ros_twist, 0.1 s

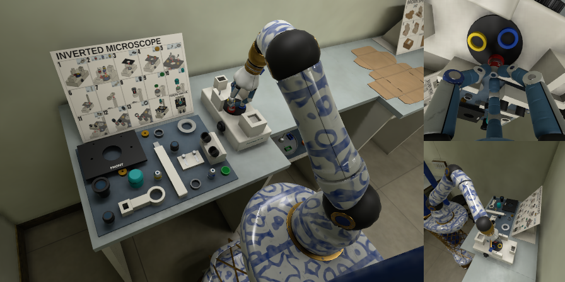R 562 -31 113, 7 19 -98, -99 13 -4, 13, tips 0 -14 146, 10 9 146, -14 8 147. Base. Camera 14 436 754, 50 -37 -78, -44 -89 14

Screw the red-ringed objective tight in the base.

twist: {linear: {x: 0.000, y: 0.001, z: 0.011}, angular: {x: -0.09, y: -0.42, z: 1.84}}
gripper: {position: 0.000}
thumb: {thumb_x: 0.000, thumb_y: 0.000, thumb_z: 0.000}
index: {index_x: 0.011, index_y: -0.001, index_z: -0.003}
middle: {middle_x: 0.005, middle_y: -0.006, middle_z: -0.013}
cmd_vel: {linear: {x: 0.000, y: 0.000}, angular: {z: 0.00}}
